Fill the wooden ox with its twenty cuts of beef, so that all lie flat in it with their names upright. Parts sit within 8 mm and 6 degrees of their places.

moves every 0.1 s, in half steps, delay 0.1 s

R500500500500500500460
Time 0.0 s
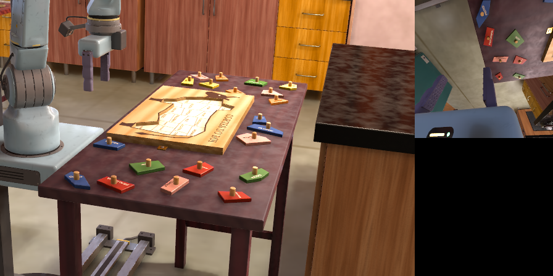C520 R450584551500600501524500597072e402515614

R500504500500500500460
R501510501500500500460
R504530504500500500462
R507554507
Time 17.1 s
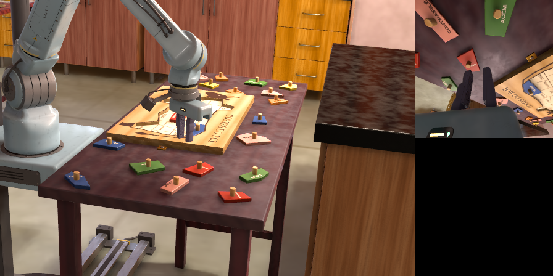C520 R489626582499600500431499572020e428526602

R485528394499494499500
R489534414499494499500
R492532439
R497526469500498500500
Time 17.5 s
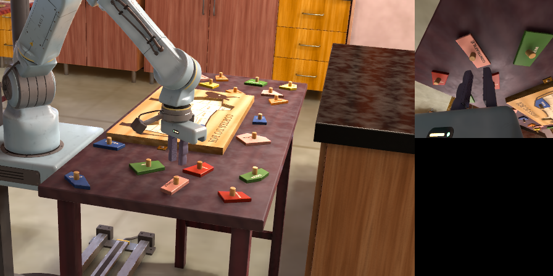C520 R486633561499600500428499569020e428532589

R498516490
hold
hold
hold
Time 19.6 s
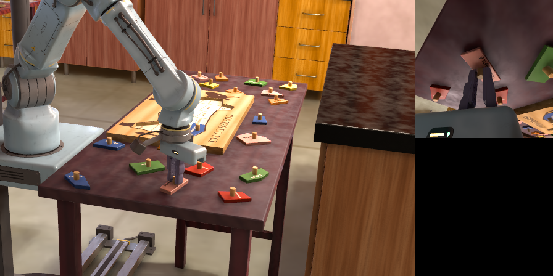C520 R487641558498600499428499569011e431537584

R500484500
R500466500
R500450503
R502440510500498500500
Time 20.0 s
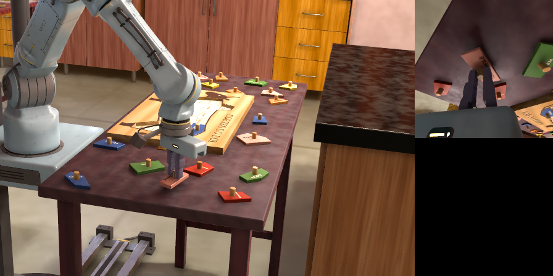C520 R487637558498600499428499569011e430536585

R505444532500496500500
R508452558500494500500
R513470587500494500500
R515486603500492500500
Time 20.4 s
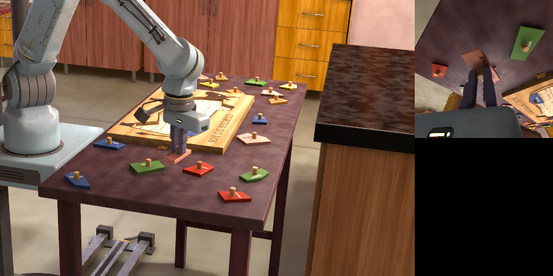C520 R488625567498600499425499567011e427530592

R516492610500490500500
R518492614500490500500
R518494614500490500500
R516496613501490501500
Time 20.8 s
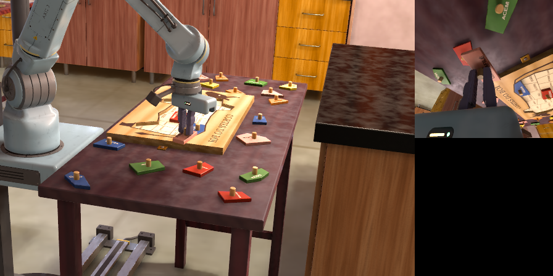C520 R492623591499600499421500561011e427525603

R515498611503492500500
R516500613501492499500
R516500613500490500500
R517502611500490500500
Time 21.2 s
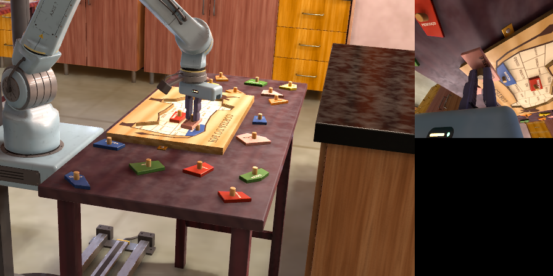C520 R495623615499600499417500556011e430523613

R516504613500490500500
R516506610500492500500e529510531
R515508611500492500500
R515510609501490499500
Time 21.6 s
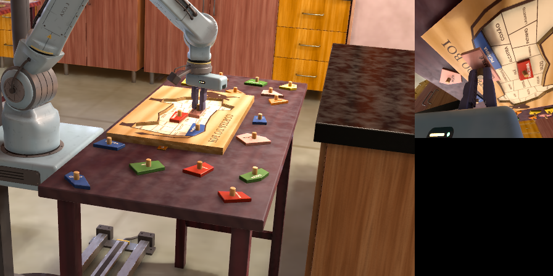C520 R499624640499600498413500550011e436524621

R514514600501492499500
R513524582501494501500
R509532554501496501500
R503534528500498500500
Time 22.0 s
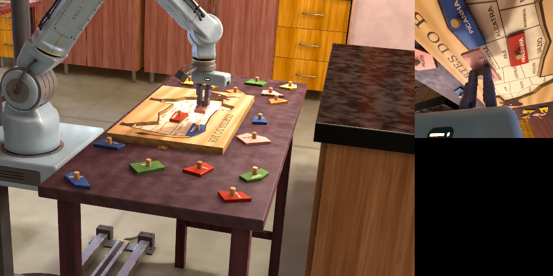C520 R502629660499600499410499544011e444528629

R502530510
R500522503
hold
hold
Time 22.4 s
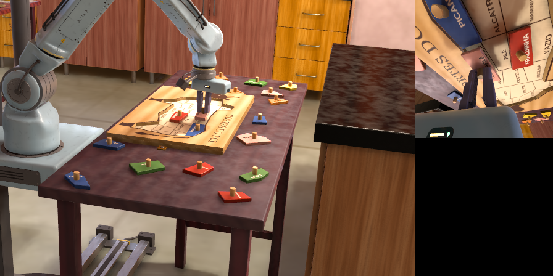C520 R502634662499600498410500544011e448531631

hold
R500502500
R497506503501500499500
R497510503
R499510501
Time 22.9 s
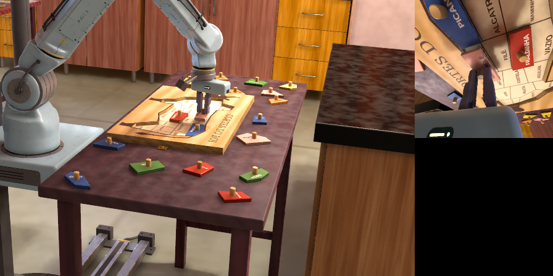C520 R502635662499600499410500544011e448531631

R500512500
R501510499
R501510499
R503510497
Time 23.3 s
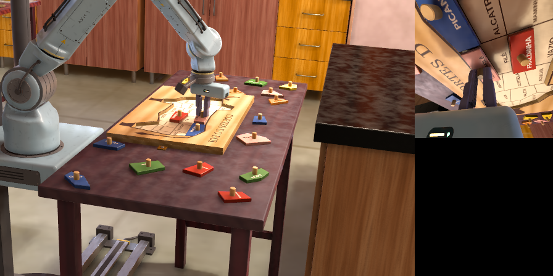C520 R501637662500600499410500544011e450532631

R501508499
hold
hold
R500502500500500500509
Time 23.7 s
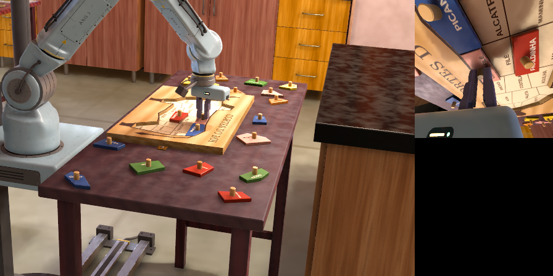C520 R502639662500600499410500544011e451532631

hold
hold
hold
R499498499
R497490500
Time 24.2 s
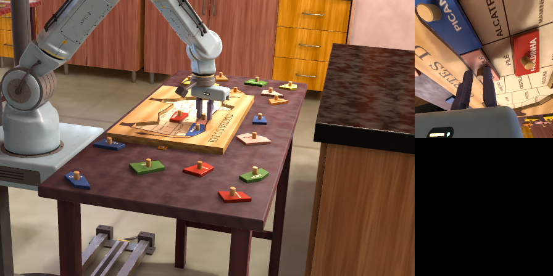C520 R502639662500600499410500544020e451533631

R496478501
R500466494
R505458480500498500500
R518458450
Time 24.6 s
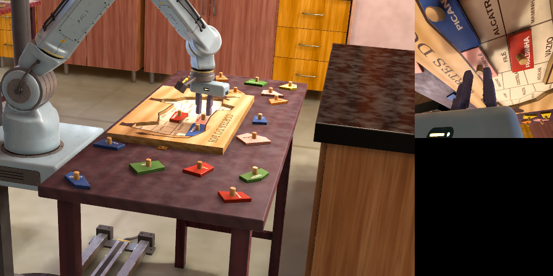C520 R501635662500600499410500544020e448530631

R528464422500498500500
R536476396500498500500
R542486382500496500500
R543494378499496501500
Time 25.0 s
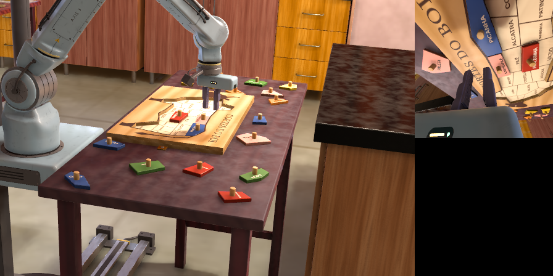C520 R507627646500600499410500543020e444529623

R542496376499496501500
R543498378500496500500
R543500375
R543504378500496500500
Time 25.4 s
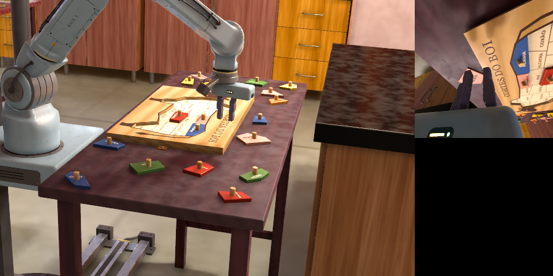C520 R516626619499600499408499540020e447534611

R542508379
R543516378500496500500
R540524383
R534532399499498499500
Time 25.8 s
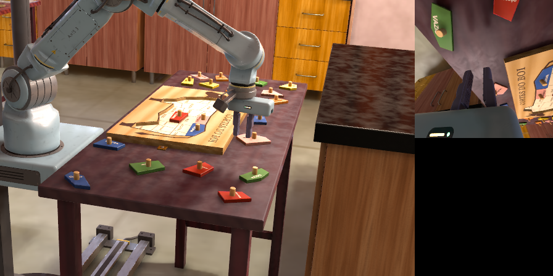C520 R525627593499600500407499537020e452543599

R526536425
R515530456
R507520481
R503508497
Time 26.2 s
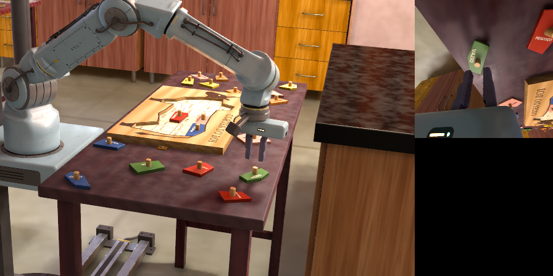C520 R531634576499600499407499536020e457554591

hold
hold
R499500501
hold
R500506500499498501500
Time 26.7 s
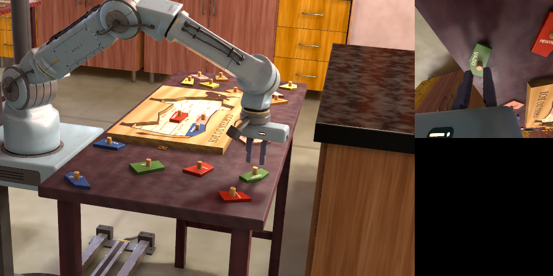C520 R531636576499600499407500536020e457554591

R499514501
R501522501e503512489
R501524499e504516487
R503520497e506512494
